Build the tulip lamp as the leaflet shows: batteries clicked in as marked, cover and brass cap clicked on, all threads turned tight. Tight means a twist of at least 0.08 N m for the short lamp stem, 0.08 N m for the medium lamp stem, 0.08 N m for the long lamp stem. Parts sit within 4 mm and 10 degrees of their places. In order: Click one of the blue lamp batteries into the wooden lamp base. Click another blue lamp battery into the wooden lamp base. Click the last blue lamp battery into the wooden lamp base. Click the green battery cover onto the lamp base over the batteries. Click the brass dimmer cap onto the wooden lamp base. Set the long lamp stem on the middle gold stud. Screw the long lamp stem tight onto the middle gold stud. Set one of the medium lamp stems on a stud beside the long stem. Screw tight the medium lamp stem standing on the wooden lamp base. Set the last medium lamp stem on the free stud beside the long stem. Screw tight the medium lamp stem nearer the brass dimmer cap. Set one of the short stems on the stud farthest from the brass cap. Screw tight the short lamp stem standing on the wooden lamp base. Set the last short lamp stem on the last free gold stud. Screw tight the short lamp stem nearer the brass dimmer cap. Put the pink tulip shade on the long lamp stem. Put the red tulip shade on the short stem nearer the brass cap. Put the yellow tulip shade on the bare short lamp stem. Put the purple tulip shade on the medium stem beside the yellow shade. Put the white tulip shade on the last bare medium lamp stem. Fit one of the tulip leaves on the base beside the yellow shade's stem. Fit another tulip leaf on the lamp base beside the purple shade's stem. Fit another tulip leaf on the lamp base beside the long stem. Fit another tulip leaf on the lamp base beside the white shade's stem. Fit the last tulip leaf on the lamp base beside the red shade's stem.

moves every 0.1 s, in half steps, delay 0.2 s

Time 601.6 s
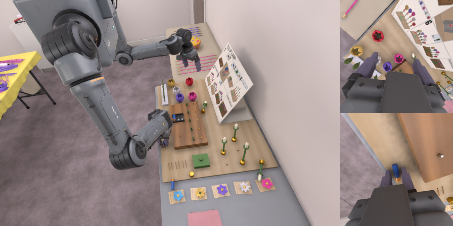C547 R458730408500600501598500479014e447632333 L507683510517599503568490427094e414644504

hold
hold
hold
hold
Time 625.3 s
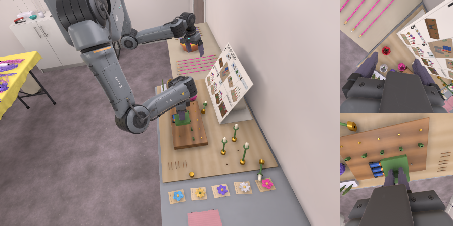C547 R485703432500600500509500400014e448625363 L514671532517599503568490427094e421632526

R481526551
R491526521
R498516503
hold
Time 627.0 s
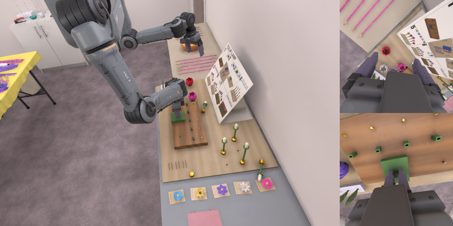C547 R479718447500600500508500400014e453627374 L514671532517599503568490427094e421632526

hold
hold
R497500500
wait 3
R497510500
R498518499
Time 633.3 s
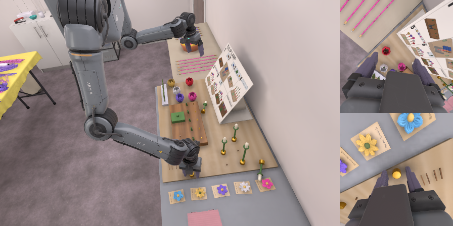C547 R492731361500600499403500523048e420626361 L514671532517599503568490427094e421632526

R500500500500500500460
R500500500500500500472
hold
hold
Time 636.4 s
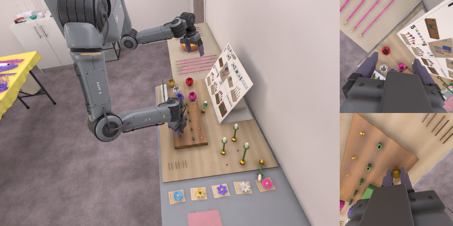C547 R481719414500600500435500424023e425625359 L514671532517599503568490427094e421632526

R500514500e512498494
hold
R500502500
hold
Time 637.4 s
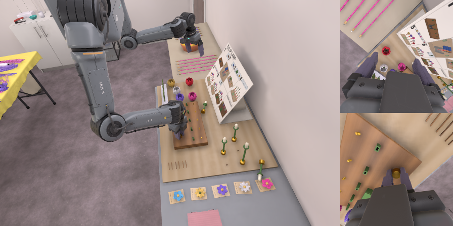C547 R481723413500600500435500424028e428625358 L514671532517599503568490427094e421632526

R499482502
R500478500
R500480500
R500486500
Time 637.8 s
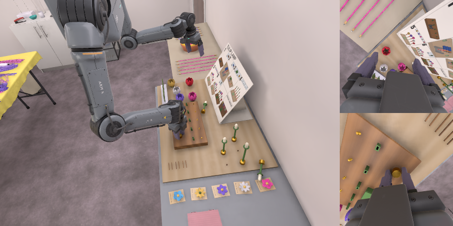C547 R481720413500600500435500424030e426625358 L514671532517599503568490427094e421632526

R500494500
hold
hold
R500500500500500500470
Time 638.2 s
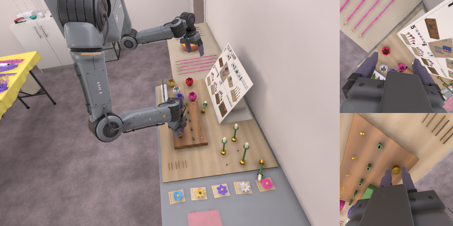C547 R481718413500600500435500424030e425625358 L514671532517599503568490427094e421632526

hold
hold
hold
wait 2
R500506500
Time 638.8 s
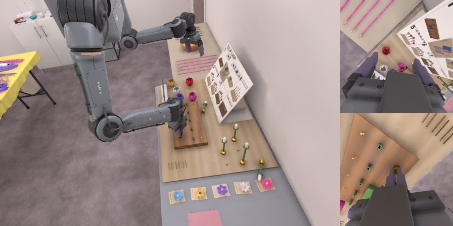C547 R481718413500600500435500424001e425625358 L514671532517599503568490427094e421632526

R500516500
R500524500
R500524500
R498528499
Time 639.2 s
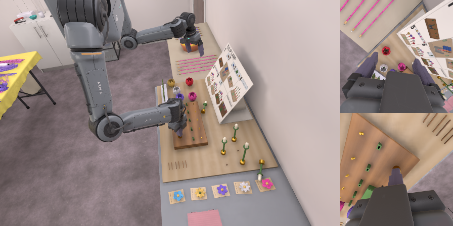C547 R481720413500600500435500424000e426625358 L514671532517599503568490427094e421632526

hold
hold
hold
R498514499
R498498499
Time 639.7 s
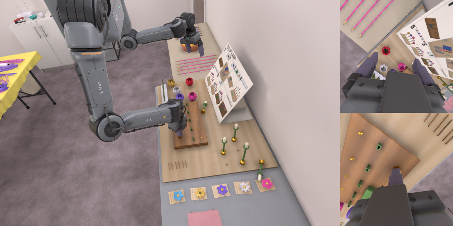C547 R481720414500600500436500424000e426625358 L514671532517599503568490427094e421632526

R500476500
R500454500e484498501
R500458500
R501472498
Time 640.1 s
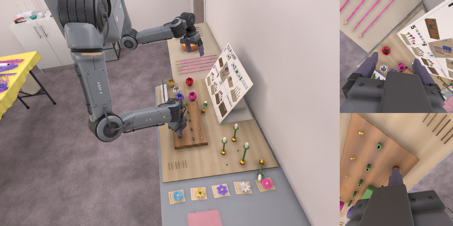C547 R481718414500600500435500424000e424625358 L514671532517599503568490427094e421632526

R500488500
hold
hold
hold
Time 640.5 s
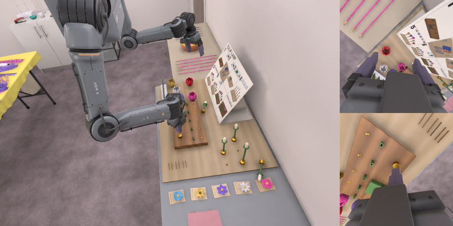C547 R480711413500600500435500424000e422625359 L514671532517599503568490427094e421632526

hold
B502503500
B508514500
B515528500
B519538500
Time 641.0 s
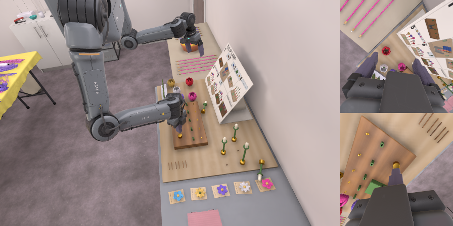C547 R481711414500600500435500424000e422625360 L514671533517599503568490427094e421632527

B520540500
B517533500
B511520500
hold
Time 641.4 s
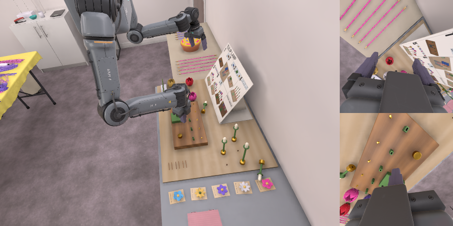C547 R489711434500600500435500424000e430625379 L522671552517599503568490427094e429632546

hold
hold
hold
hold
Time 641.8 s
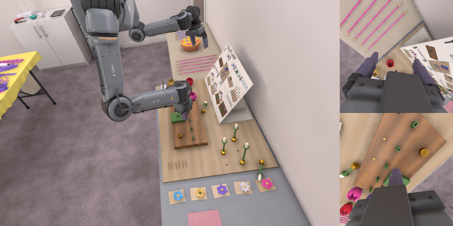C547 R489711434500600500435500424000e431626381 L523671553517599502568490427094e430632547

hold
hold
R515494487500496500536
R532484469500490500500
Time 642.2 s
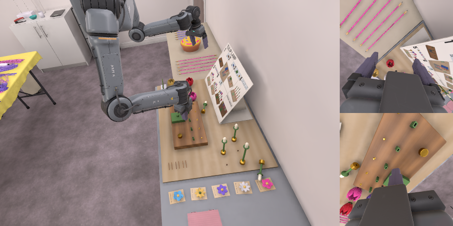C547 R489711434500600500435500424000e431625380 L523671553517599503568490427094e429632547

R552474449500484500500
R567468436500480500500e537506508
R579466427500476500500e556502503
R583464422499474502500e568496494
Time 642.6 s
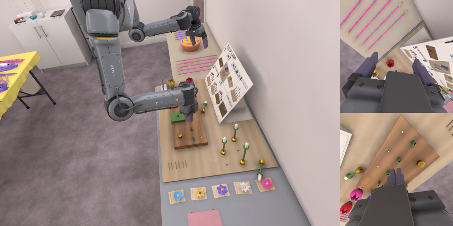C547 R498707426500600500443500418012e432626381 L523671553517599503568490427094e429632547

R580462423499476502500e578486477
R581462424500476500500e590464443
R581462421500474500500e597440420
R581462418499474502500e594426421
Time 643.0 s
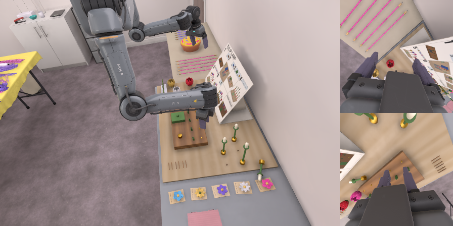C547 R516699409500600500459500409036e447625379 L523671553517599503568490427094e429632547

R581462421499476502500e587420433
R579462424500476500500e580418445
R580462423500476500500e573418458
R577462423500476500500e568426474
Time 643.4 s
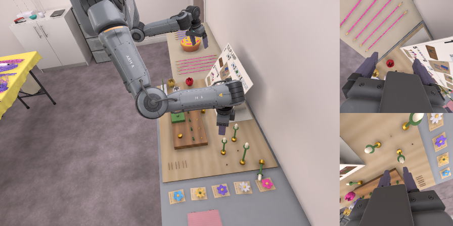C547 R534690392500600500478500402036e467610363 L523671553517599503568490427094e429632547

R571466431500478500500e555446492
R560474442500482500500
R537494465500488500500
R515512487
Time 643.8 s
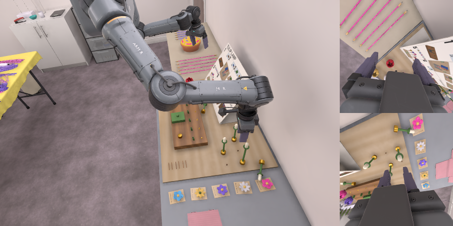C547 R551683376500600500495500400036e482594357 L523671553517599503568490427094e429632547

R502514497
hold
hold
hold
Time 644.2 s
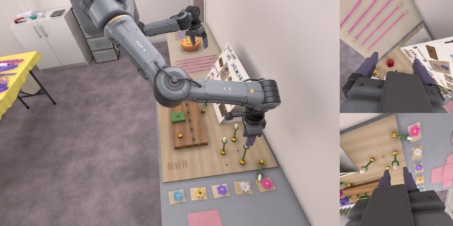C547 R554684372500600500499500400036e486593359 L523671553517599503568490427094e429632547

R503518502
R505536506
R502544507
R502542501
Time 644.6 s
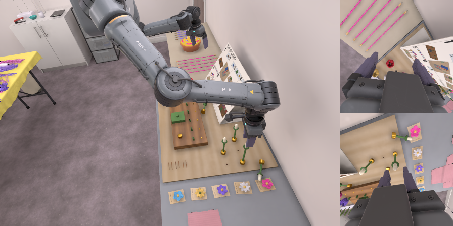C547 R555686373500600500499500400036e486593360 L523671553517599503568490427094e429632547

R501534498
R500524500
R499512502
hold
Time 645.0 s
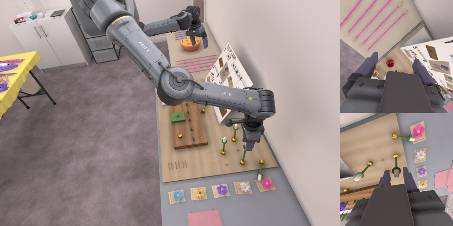C547 R555695373500600500499500400036e488596364 L523671553517599503568490427094e429632547

hold
R500500497500500500464
hold
R500500500
hold
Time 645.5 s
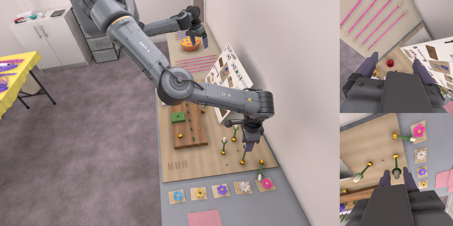C547 R555696373500600500499500400036e488597364 L523671553517599503568490427094e429632547

hold
hold
hold
hold
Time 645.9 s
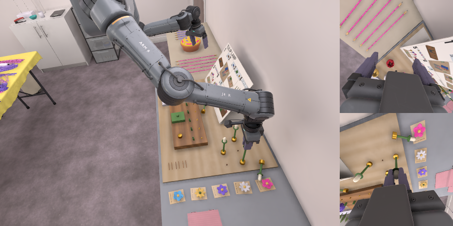C547 R555696373500600500499500400013e488597364 L523671553517599503568490427094e429632547

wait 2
R500478500
R498456503500494500500
R487452517500468500500
R473456538500440500500
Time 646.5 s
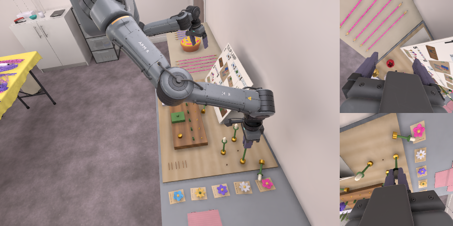C547 R555693373500600500500500400012e487596363 L523671553517599503568490427094e429632547

R464466553502418501500
R459476559502404501500
R457480563500400500500e496476479
R454480563499400502500e503472482
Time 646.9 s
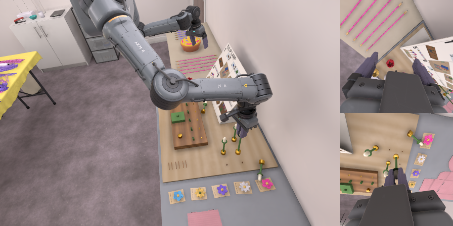C547 R548684382500600500549500413012e484593357 L523671553517599503568490427094e429632547

R455478561500398503500e510472487
R455482561502398501500e512476491
R457484563502400501500e514478495
R456488564500400500500e518484503
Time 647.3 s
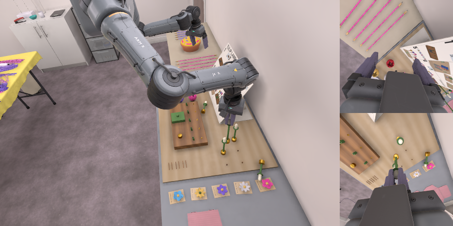C547 R537679398500600500598500482012e484586353 L523671553517599503568490427094e429632547

R457492563500398500500e517492511
R457496563499398502500e519498515
R456500564502400501500e527494518
R456504564502400501500e527498521
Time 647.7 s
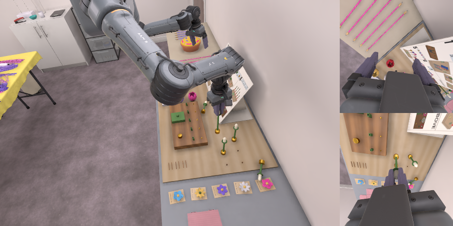C547 R528677410500600500587500549012e487584354 L523671553517599503568490427094e429632547

R456506564500398500500e524508528
R456508564500398500500e523514533
R456510564500400500500e525514537
R454510563500400500500e535502542
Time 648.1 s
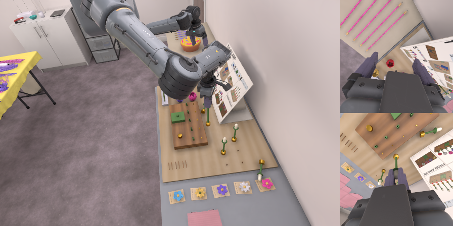C547 R518678425500600500527500596012e492584359 L523671553517599503568490427094e429632547

R458508558502406501500e537496544
R466508547500420503500e529502540
R478516531500450500500
R491520515500480500500
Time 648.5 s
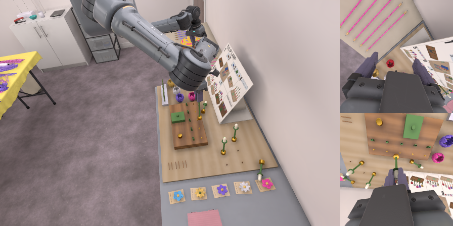C547 R508680439500600500449500586012e501586370 L523671553517599503568490427094e429632547

R496514502500494500500
hold
hold
hold
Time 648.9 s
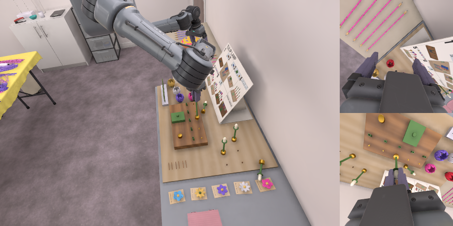C547 R507683441500600500441500581012e501588372 L523671553517599503568490427094e429632547

R500510503
R500520503
R499522502
R500518500
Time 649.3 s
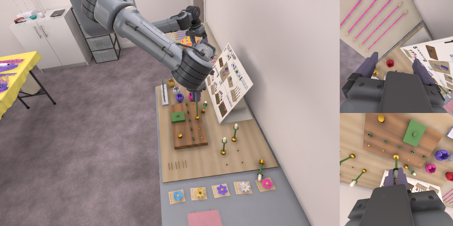C547 R507686441500600500441500581012e501589372 L523671553517599503568490427094e429632547

hold
R502504501500508500500
R502504501500548500500
R502504501500590500500
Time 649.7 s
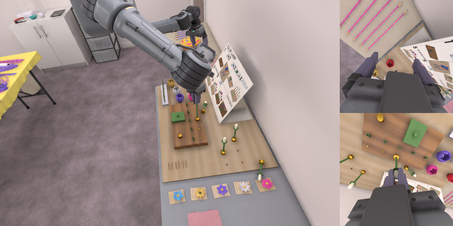C547 R507687441500600500442500581012e500589373 L523671553517599503568490427094e429632547

R502504501500608500500
R500504500500612500500
R500504500500612500500
R500504500500612500500
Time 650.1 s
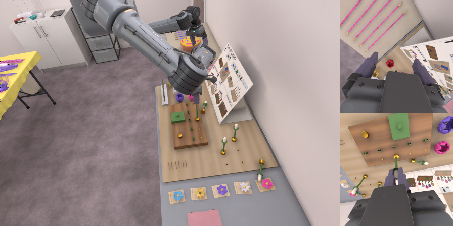C547 R507687441500600500515500599012e497594372 L523671553517599503568490427094e429632547

R500504500500612500500
R500504500500612500500e490510500
R500504500500612500500e502498501
R500504500500612500500
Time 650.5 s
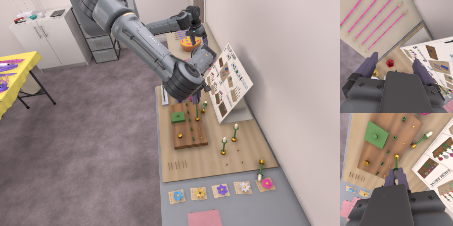C547 R507687441500600500578500563012e494597371 L523671553517599503568490427094e429632547

R500502500500612500500e500500500
R500502500500612500500e502498501
R500502500500614500500e506496502
R500500500500612500500
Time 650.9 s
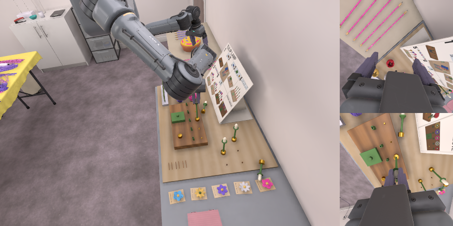C547 R507687441500600500596500473012e493597371 L523671553517599503568490427094e429632547

R500500500500612500500e502498501
R500500500500604500500e504494501
R500500500500564500500
hold
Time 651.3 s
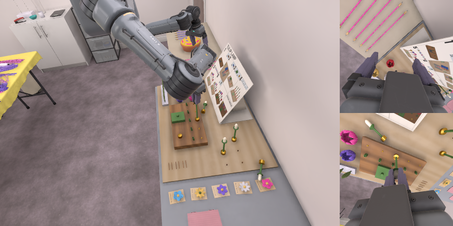C547 R507687441500600500552500415012e494597371 L523671553517599503568490427094e429632547

hold
R500500500500500500500
R500500500500500500514
hold
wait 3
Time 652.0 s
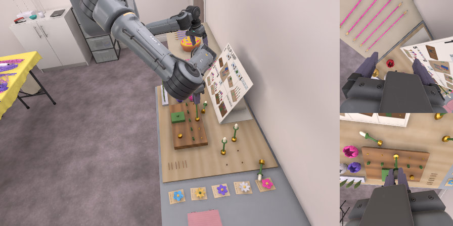C547 R507687441500600500536500407012e494597371 L523671553517599503568490427094e429632547

hold
R500500500500492500500
R500500500500456500500
R500500500500416500500
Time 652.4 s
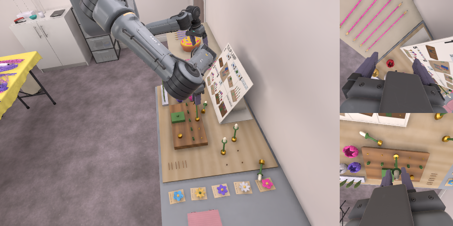C547 R507687441500600500538500408026e494597371 L523671553517599503568490427094e429632547

R500500500500400500500
R500500500500396500500e519480505
R500500500500396500500
R501500498500396500500
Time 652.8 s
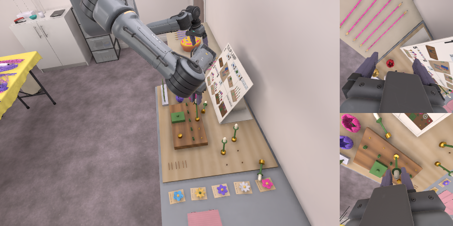C547 R506688441500600500589500455026e497593371 L523671553517599503568490427094e429632547

R498500499500396500500
R500500500500396500500e520478507
R500500500500396500500
R500498500500396500500
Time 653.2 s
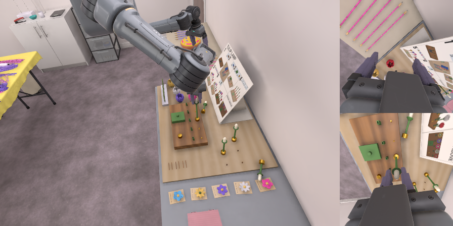C547 R506688441500600500597500523026e499591372 L523671553517599503568490427094e429632547

R499500502500396500500
R499500502500396500500
R500500500500396500500e520476510
R500500500500396500500
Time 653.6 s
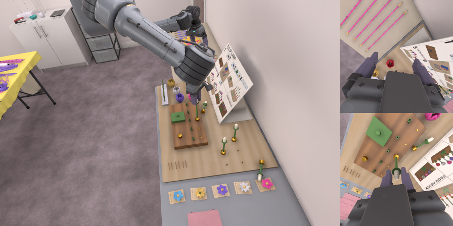C547 R506688441500600500551500586026e503586373 L523671553517599503568490427094e429632547

R501500498500396500500
R500500500500402500474
R500500500500440500500
R500500500500480500500
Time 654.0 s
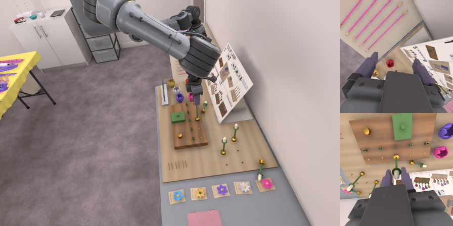C547 R506688441500600500474500597026e507581376 L523671553517599503568490427094e429632547

hold
hold
hold
R500500500500508500500
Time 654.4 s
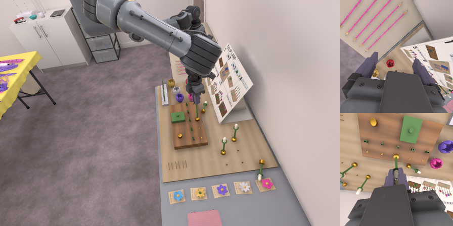C547 R506688441500600500458500591013e508580376 L523671553517599503568490427094e429632547

R500500500500546500500
R500500500500584500500e489514494
R500500500500600500500
R500500500500604500500
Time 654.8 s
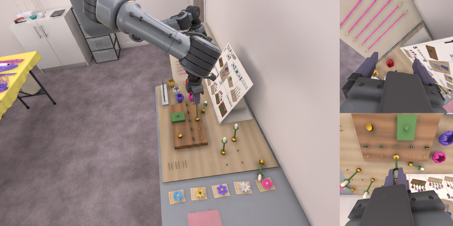C547 R507688441500600500481500598012e507581376 L523671553517599503568490427094e429632547

R500500500500604500500
R500500500500604500500
R500500500500604500500e486516495
R500500500500604500500
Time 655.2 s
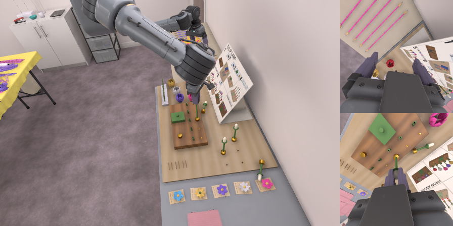C547 R507688441500600500556500583012e504586374 L523671553517599503568490427094e429632547

R500500500500604500500
R500500500500606500500
R500500500500606500500
R500500500500604500500e487514497
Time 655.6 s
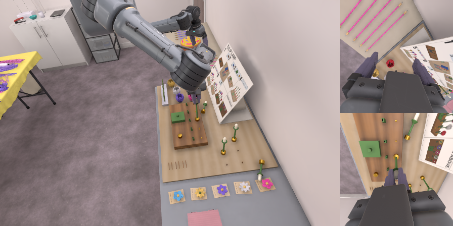C547 R507688441500600500600500506012e499591372 L523671553517599503568490427094e429632547

R500500500500604500500
R500500500500604500500
R500500500500604500500
R500500500500596500500
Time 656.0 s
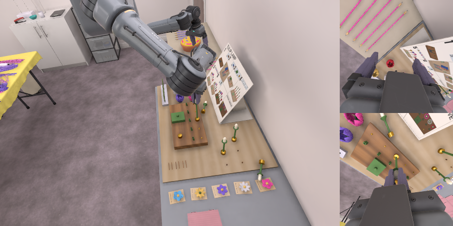C547 R507688441500600500580500440012e496594372 L523671553517599503568490427094e429632547

R500500500500560500500
hold
hold
R500500500500500500500
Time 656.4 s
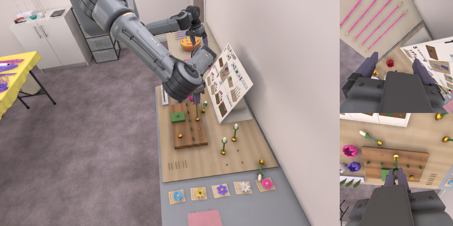C547 R507688441500600500536500407012e493597371 L523671553517599503568490427094e429632547

R500500500500500500514
hold
hold
hold
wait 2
